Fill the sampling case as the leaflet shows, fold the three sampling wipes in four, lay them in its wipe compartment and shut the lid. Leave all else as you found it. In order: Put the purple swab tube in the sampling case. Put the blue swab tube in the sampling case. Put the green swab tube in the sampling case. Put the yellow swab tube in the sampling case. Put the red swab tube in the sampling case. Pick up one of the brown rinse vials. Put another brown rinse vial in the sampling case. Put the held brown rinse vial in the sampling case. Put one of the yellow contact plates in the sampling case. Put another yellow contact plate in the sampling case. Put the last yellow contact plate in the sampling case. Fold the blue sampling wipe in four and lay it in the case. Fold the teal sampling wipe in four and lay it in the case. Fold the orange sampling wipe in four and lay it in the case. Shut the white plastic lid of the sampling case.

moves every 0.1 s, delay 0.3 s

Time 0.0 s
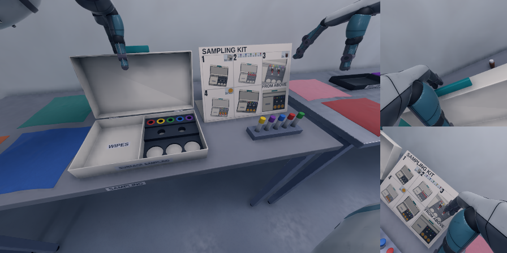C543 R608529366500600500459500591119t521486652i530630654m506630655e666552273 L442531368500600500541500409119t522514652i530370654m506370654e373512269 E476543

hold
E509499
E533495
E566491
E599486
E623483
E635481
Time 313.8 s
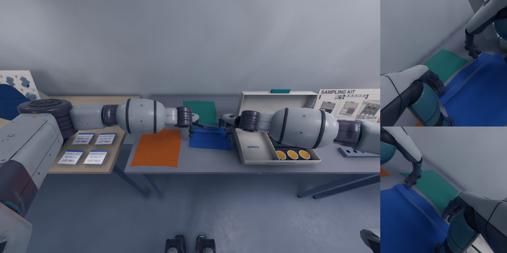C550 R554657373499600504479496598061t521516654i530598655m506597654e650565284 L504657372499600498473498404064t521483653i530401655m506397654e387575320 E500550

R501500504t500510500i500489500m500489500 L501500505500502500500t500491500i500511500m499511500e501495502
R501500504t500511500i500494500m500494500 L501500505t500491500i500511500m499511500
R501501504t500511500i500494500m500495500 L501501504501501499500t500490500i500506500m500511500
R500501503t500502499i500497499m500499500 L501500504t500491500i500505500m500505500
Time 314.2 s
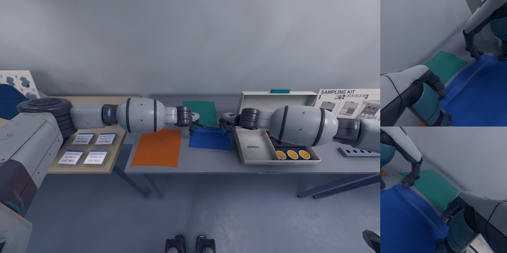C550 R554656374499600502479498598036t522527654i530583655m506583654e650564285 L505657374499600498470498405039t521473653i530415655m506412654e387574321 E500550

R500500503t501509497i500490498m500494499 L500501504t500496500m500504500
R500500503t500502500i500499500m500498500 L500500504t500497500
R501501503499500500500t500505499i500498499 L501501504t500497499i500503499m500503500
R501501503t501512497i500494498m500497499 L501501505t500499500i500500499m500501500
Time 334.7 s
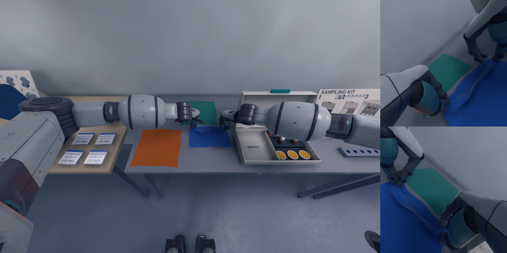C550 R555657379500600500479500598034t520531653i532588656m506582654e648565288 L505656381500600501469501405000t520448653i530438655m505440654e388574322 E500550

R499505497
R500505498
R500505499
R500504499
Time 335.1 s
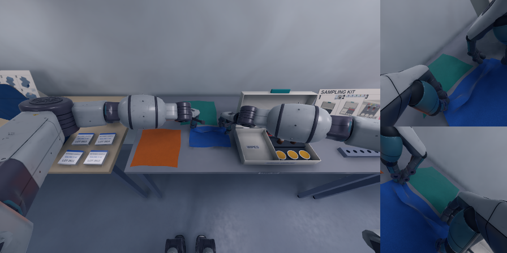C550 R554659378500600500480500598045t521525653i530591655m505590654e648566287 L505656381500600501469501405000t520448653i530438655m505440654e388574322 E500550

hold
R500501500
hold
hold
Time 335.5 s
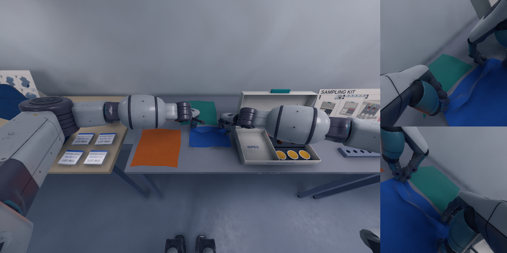C550 R555661377500600500480500598045t521525653i530591654m505590654e648567287 L505656381500600501469501405000t520448653i530438655m505440654e388574322 E500550

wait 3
R500502500
R500503500
R500504500
R500503500
R500503500
R500503500
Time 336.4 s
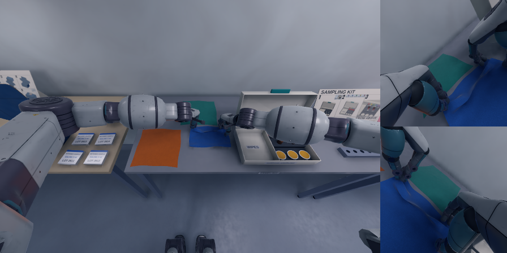C550 R555662377500600500479500598045t521525653i530591654m505590654e647567287 L505656381500600501469501405000t520448653i530438655m505440654e388574322 E500550

R500504500
hold
R500504499500500500500
Rt500501501i500500501
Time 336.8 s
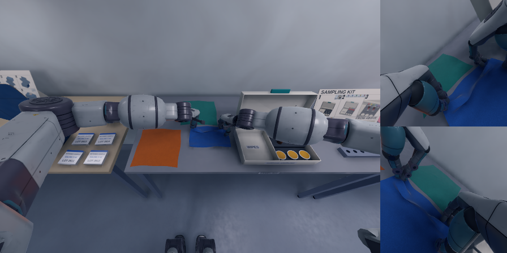C550 R554663378500600501479499598045t521525653i530590654m506590654e647568287 L505656381500600501469501405000t520448653i530438655m505440654e388574322 E500550

R501504500
R501504500t501501501
Ri501500500
hold
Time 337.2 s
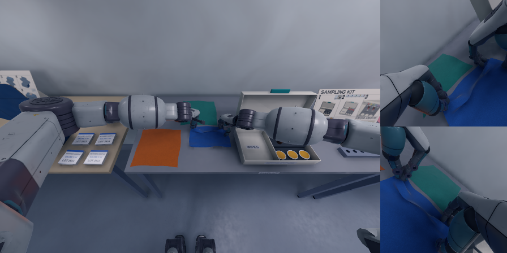C550 R554663378500600501479499598044t521526653i529590655m506590654e647568287 L505656381500600501469501405000t520448653i530438655m505440654e388574322 E500550

Rt501504500i500496500m500498500
R501503500t501506500i500494500m500495500
hold
Rt500506499i500494499m500495500
R500502500t500506499i500494499m500495500
Ri500495500m500495500
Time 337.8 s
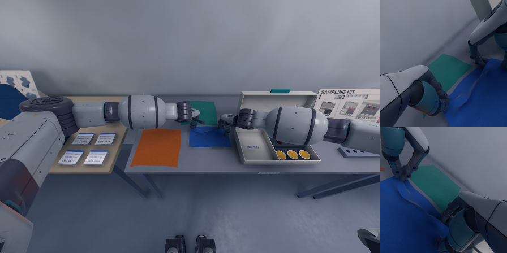C550 R555662377500600500479500598036t521529654i530585655m506586654e648568287 L505656381500600501469501405000t520448653i530438655m505440654e388574322 E500550

Rt500504500i500496500m500495500
R500502500t500503500i500497500m500495500
R501503500t500503500i500496500m500495500
R501503500t500504500i500496500m500495500
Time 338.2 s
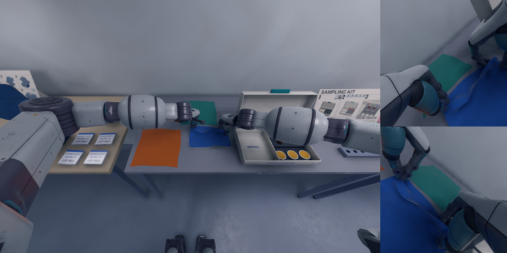C550 R554662377500600501479500598025t521534653i530579654m506580654e647568287 L505656381500600501469501405000t520448653i530438655m505440654e388574322 E500550

Rt500504500i500496500m500495500
Rt500505500i500496500m500495500
Rt500505500i500496500m500495500
Rt500506500i500496500m500495500
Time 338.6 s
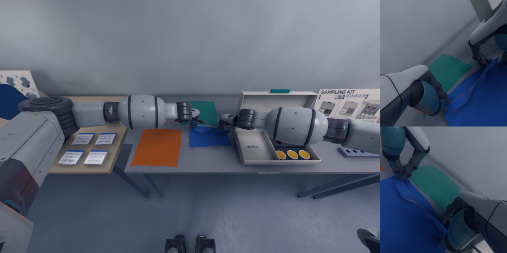C550 R554662377500600500479500598018t521536653i530575654m506574654e647568287 L505656381500600501469501405000t520448653i530438655m505440654e388574322 E500550

Rt500506500i500495500m500495500
Rt500507499i500495500m500495500
Rt500508499i500495500m500495500
R500502501t500507499i500495500m500495500
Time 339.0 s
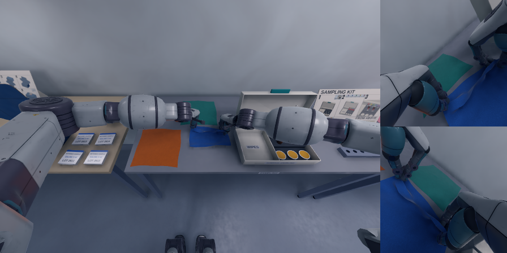C550 R554662377500600500479500598009t521539654i530570655m506568655e647568287 L505656381500600501469501405000t520448653i530438655m505440654e388574322 E500550

R500502500t500506500i500495500m500495500
Rt500505500i500495499
R501503500t500502499i500496499m500499499
Rt502514495i499489496m501494497
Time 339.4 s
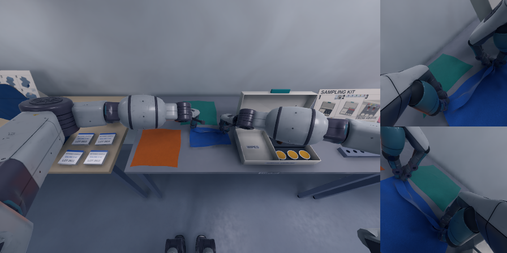C550 R554662377500600501479499598000t521545653i530565655m505563655e647568287 L505656381500600501469501405000t520448653i530438655m505440654e388574322 E500550

Rt503525491i499482493m501491496
Rt504532487i498478490m501489494
hold
Ri496481491
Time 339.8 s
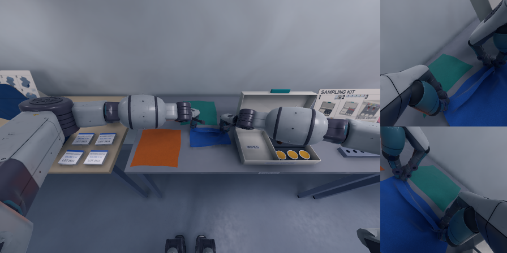C550 R554662378500600501479499598000t521546653i531563655m506561654e647568287 L505656381500600501469501405000t520448653i530438655m505440654e388574322 E500550

Rm502491495
hold
Ri499479491m502490495
R501503499
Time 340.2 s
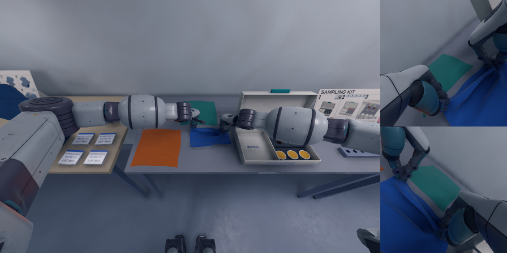C550 R554662378500600501479499598000t520547653i529563655m505561654e647568287 L505656381500600501469501405000t520448653i530438655m505440654e388574322 E500550

hold
hold
R500501500
hold
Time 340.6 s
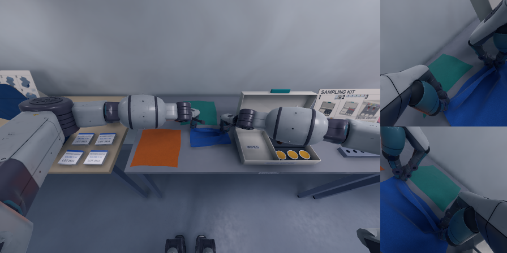C550 R554662377500600501479499598000t521546653i531561654m506560654e648568287 L505656381500600501469501405000t520448653i530438655m505440654e388574322 E500550

R501500499
R501497499
R500493499
R500491499
R500491499
R500491499
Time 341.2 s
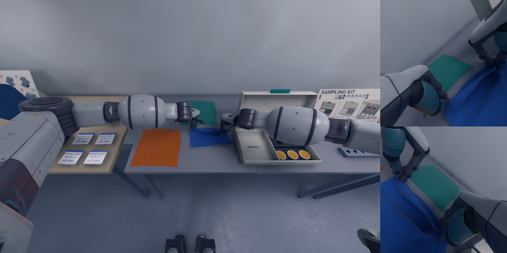C550 R555661377500600501480499598000t521546653i531561654m506560654e648567287 L505656381500600501469501405000t520448653i530438655m505440654e388574322 E500550

R500492500500500501500
R501494500
R501496500
hold
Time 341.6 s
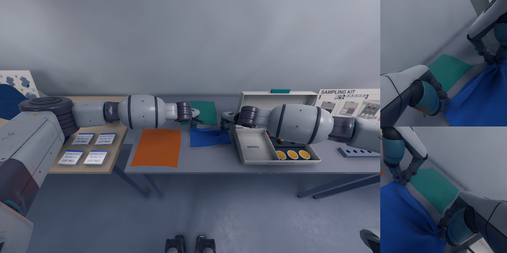C550 R554657377500600501479499598000t521546653i531561654m506560654e649566286 L505656381500600501469501405000t520448653i530438655m505440654e388574322 E500550

R500499500
hold
hold
hold
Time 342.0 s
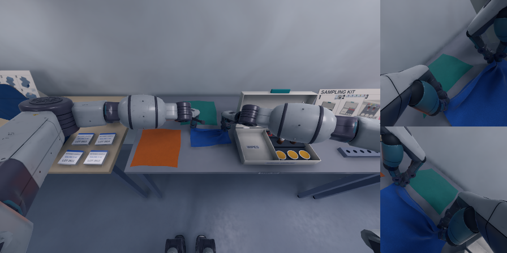C550 R555655377499600501479499598000t521546653i531561654m506560654e649565285 L505656381500600501469501405000t520448653i530438655m505440654e388574322 E500550

R500499498 L500498498
R500497496 L500495496
R500494494 L500490492
R500491491 L500487487
R500487487 L499483484
R500485485 L500481483
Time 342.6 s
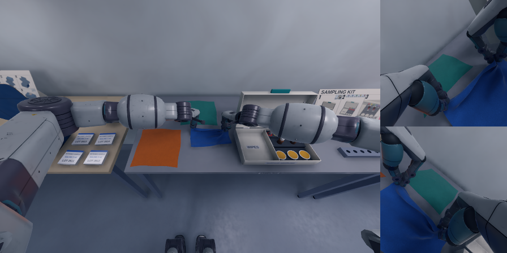C550 R555654375499600501480499598000t521546653i531561654m506560654e650565284 L505653379500600501469501405000t520448653i530438655m505440654e387573321 E500550

R500484484500500499500e506489493 L500479483e495488500
R499483484 L500479483e495487501
R500481486 L500478485e495488500
R500482487 L500479486e496490500
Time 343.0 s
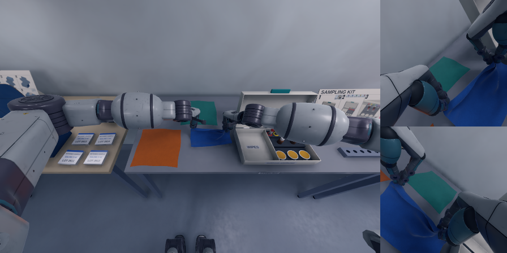C550 R555648369500600501479499598000t521546653i531561654m506560654e653562281 L505645372501600501469501405000t520448653i530438655m505440654e384570321 E500550

R500479489 L500475488e496488501
R500480489 L500476488e497488501
R500479490 L500476489e497487501
R500479492 L500474490
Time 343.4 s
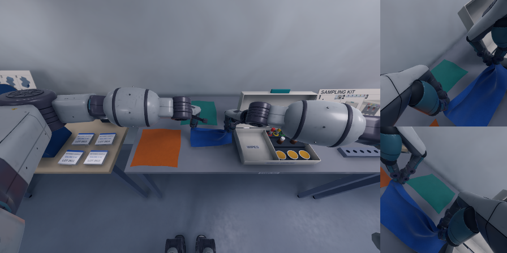C550 R555639363500600502479499598000t521546653i531561654m506560654e656558277 L505635366500600501469501405000t520448653i530438655m505440654e382565320 E500550

R500480491 L500475490
R500480492 L500476491
R500482493 L500477492
R500486495 L500481493e499487502
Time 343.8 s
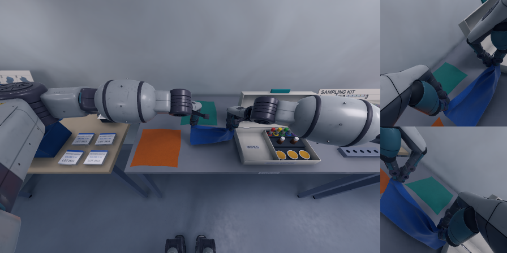C550 R555630359500600501479499598000t521546653i531561654m506560654e658554274 L505624361500600501469501405000t520448653i530438655m505440654e381560321 E500550

R500490497499500500500 L500487495
R501495498 L500492498
R500498500 L500496499
L500499500499500500500
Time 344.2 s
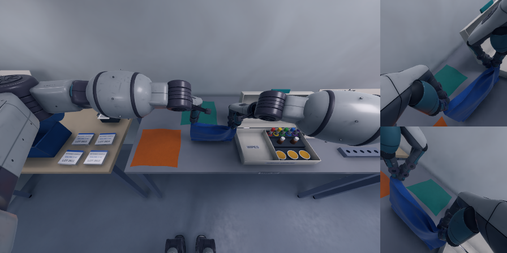C550 R554623357500600501479499598000t521546653i531561654m506560654e659552272 L505616358500600501469501405000t520448653i530438655m505440654e380555321 E500550

L500500500
hold
hold
hold
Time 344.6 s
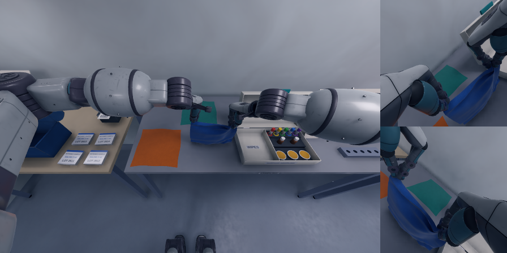C550 R554623356500600501479499598000t521546653i531561654m506560654e659552272 L505615358500600500469500405000t520448653i530438655m505440654e380554321 E500550

hold
hold
hold
hold
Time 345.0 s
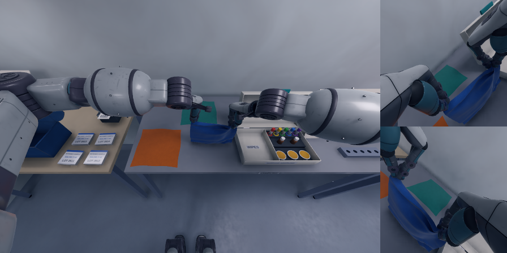C550 R554623357500600501479499598000t521546653i531561654m506560654e659552272 L505615358500600500469500405000t520448653i530438655m505440654e380554321 E500550

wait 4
R500501498 L500501499
R500502496 L500502497
R500503494 L500503495
R500505491 L500504493
R500507488 L500505490
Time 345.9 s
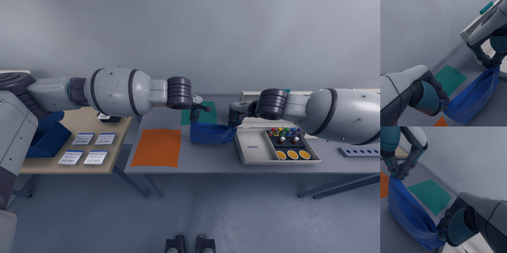C550 R554623356500600501479499598000t521546653i531561654m506560654e659552272 L505615357500600500469500405000t520448653i530438655m505440654e380555321 E500550

R500508486 L500507488501500500500
R500509486 L500508488
R500511486 L500508487
R500511487 L500509488
